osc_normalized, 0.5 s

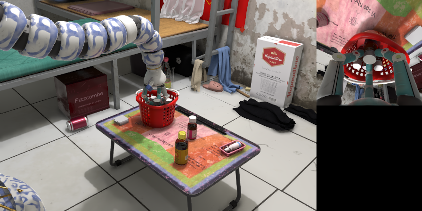R 818 -50 368, 11 1 -99, -9 100 0, 31, tips 0 -23 146, 21 12 146, -20 12 145. Camera 42 -955 980, 58 67 -47, 75 -66 -1

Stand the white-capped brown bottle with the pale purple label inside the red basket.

[-0.016, -0.006, 0.390, 0.000, 0.000, 0.000, 0.46, 0.000, -0.007, 0.000, 0.000, 0.000, 0.000, -0.007, 0.006, 0.006]
